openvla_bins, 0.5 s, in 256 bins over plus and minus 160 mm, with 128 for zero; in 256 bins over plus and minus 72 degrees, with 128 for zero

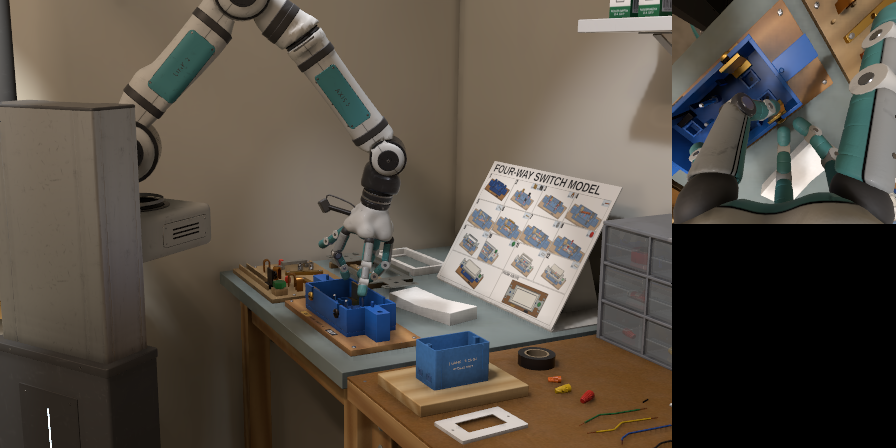R 41 100 1747, -23 92 32, 91 9 41, 25, tips 0 -21 147, 112 -36 131, 12 16 147, -12 17 147, -110 -36 131. Base. Camera 521, -1 -98 -20

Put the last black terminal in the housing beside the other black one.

68 104 176 122 129 117 40 128 128 128 128 128 128 128 128 128 128 128 128 125 127 126 128 128 128
